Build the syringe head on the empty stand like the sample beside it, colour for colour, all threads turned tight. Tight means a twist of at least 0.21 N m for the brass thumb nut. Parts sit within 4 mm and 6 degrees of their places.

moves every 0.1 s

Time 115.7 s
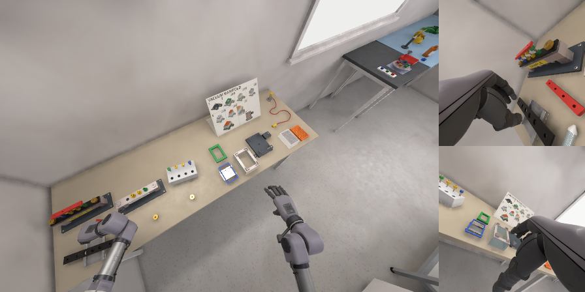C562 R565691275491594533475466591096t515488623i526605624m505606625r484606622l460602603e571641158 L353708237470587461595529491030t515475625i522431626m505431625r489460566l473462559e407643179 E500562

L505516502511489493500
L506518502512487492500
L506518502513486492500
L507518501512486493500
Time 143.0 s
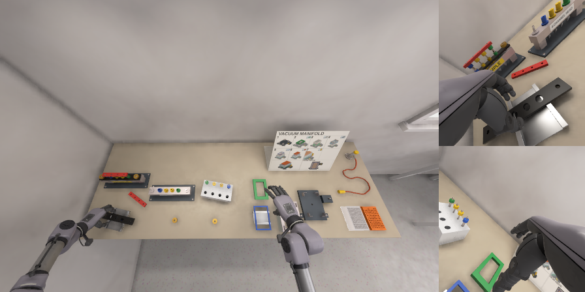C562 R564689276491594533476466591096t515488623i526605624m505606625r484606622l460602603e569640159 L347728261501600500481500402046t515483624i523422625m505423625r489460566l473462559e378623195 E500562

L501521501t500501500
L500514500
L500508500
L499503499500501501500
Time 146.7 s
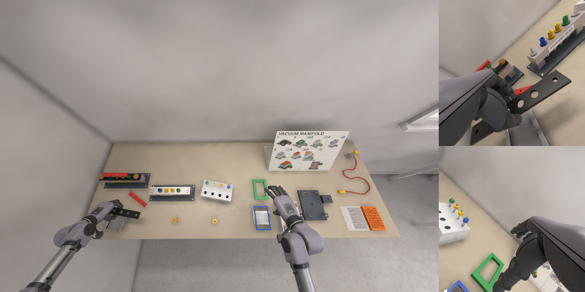C562 R564689276491594533476466591096t515488623i526605624m505606625r484606622l460602603e569640159 L365715268500600499484499401030t515476624i522431625m505431625r488458556l472461551e376617184 E500562

L551481523500496499500
L551483523501496500500
L550487523501496500500
L550490523500496500500
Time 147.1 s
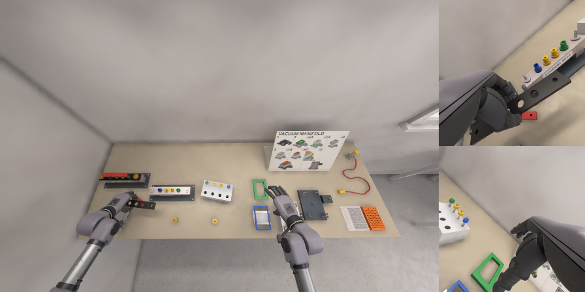C562 R564689276491594533476466591096t515488623i526605624m505606625r484606622l460602603e569640159 L386709278501600500490500401030t515476624i522431625m505431625r488458556l472461551e386627180 E500562

L551494524500496499500
L553497524500496499500
L553501523500496499500
L552504523500496500500
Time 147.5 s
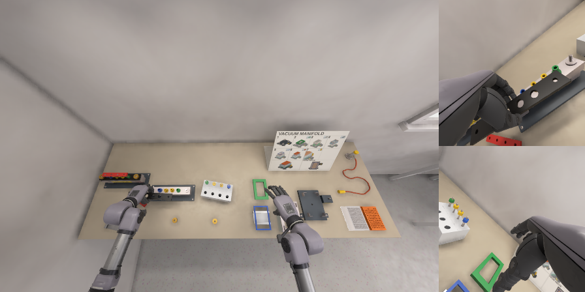C562 R563689276492594533476466591096t515488623i526605624m505606625r484606622l460602603e568640159 L407708287502600499496500400030t515476624i522431625m505431625r488458556l472461551e408643183 E500562

L551506523500497500500
L547507521500497500500
L534505515
L524504510500498500500t504472491r500499499l500499500
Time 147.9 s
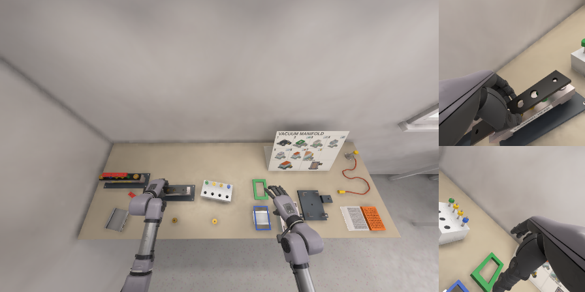C562 R564689276492594533476466591096t515488623i526605624m505606625r484606622l460602603e568640159 L425711295502600499499500400030t515476624i522431625m505431625r488458556l472461551e433652191 E500562

L511502505
hold
hold
hold
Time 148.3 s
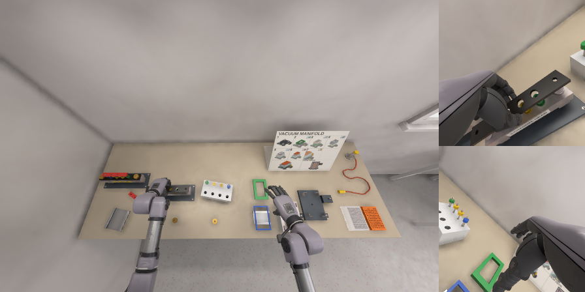C562 R564689276491594533476466591096t515488623i526605624m505606625r484606622l460602603e569640159 L427711296502600500500500400030t515476624i522431625m505431625r488457555l472460551e437653193 E500562

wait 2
L500500500
L500501500
L500502500500501500500
L499502500
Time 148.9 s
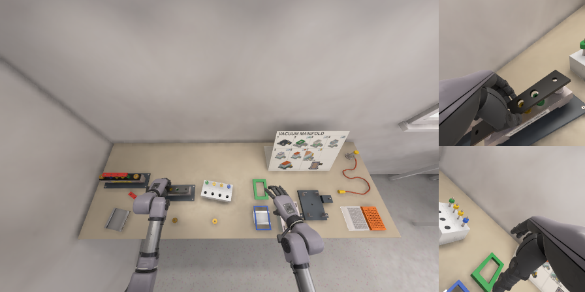C562 R564689276491594533476466591096t515488623i526605624m505606625r484606622l460602603e569640159 L427712296502600500499500400030t515476624i522431625m505431625r488457555l472460551e437653193 E500562

L499503500
L500503500
L500504500
L500504500
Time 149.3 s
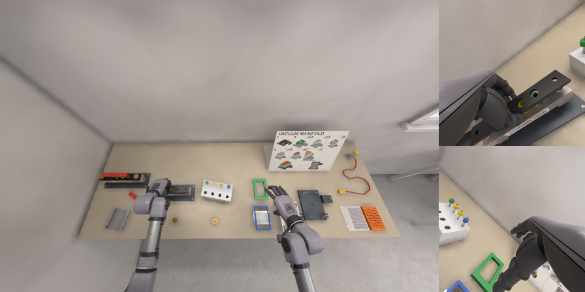C562 R564689276491594533476466591096t515488623i526605624m505606625r484606622l460602603e569640159 L426713296502600499499500400030t515476624i522431625m505431625r488457555l472460551e436653193 E500562

L500504500
L500504500
hold
hold
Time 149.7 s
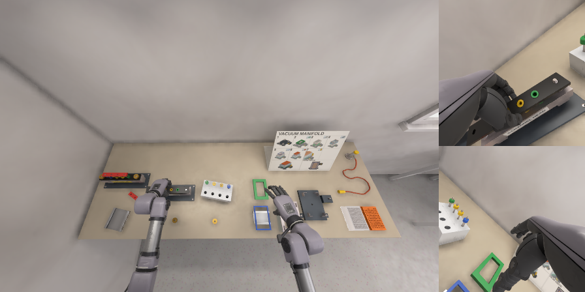C562 R564689276491594533476466591096t515488623i526605624m505606625r484606622l460602603e569640159 L426714296502600500499500400030t515476624i522431625m505431625r488457555l472460551e436653193 E500562

hold
L500499500500501499500
L500498500500501498500
L500496500499500497500
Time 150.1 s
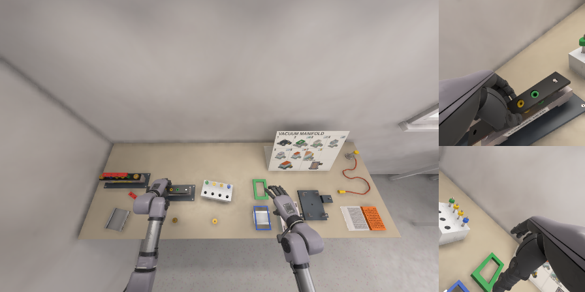C562 R563689276491594533476466591096t515488623i526605624m505606625r484606622l460602603e569640159 L426714296503600499499500400030t515476624i522431625m505431625r488457555l472460551e436653193 E500562

L500495500499500497500
L499494501500500496500
L499494500500500496500
L499496500500500497500
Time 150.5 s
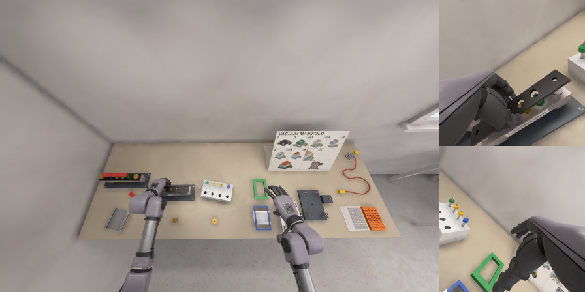C562 R563689276491594533476466591096t515488623i526605624m505606625r484606622l460602603e569640159 L426711296509600499499499400030t515476624i522431625m505431625r488457555l472460551e433652193 E500562

L500498500500500497500
L500499500
L500499500
hold
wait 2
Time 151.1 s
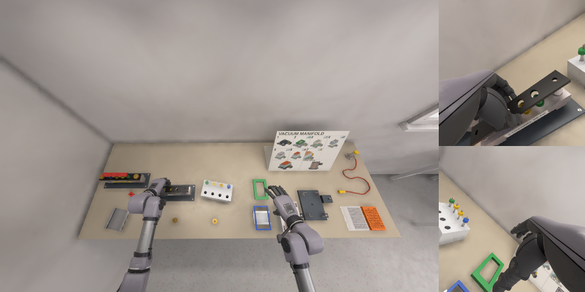C562 R564689276491594533476466591096t515488623i526605624m505606625r484606622l460602603e569640159 L426711296511599499499499400030t515476624i522431625m505431625r488457555l472460551e431652193 E500562

L500500500500500501500
L500501500
L500503500500500501500
L500503501
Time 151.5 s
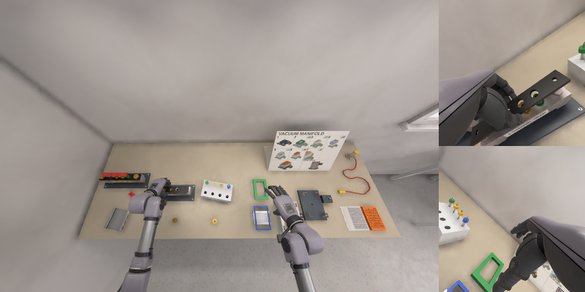C562 R564689276491594533476466591096t515488623i526605624m505606625r484606622l460602603e569640159 L426712296509600499499499400030t515476624i522431625m505431625r488457555l472460551e432652193 E500562

L500503501
L500502500m500512496
hold
L500501500
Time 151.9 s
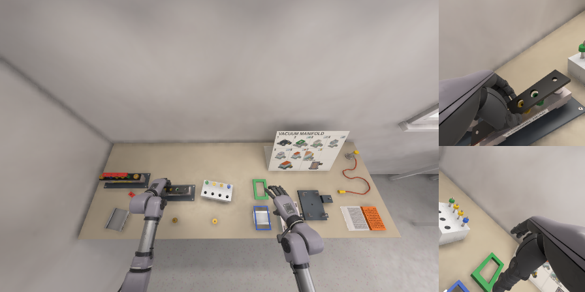C562 R564689276491594533476466591096t515488623i526605624m505606625r484606622l460602603e569640159 L426713296509600499499499400030t515476624i522431625m505431625r488457555l472460551e432652193 E500562

hold
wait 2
L500500500500500501500
hold
L501501500501500502500
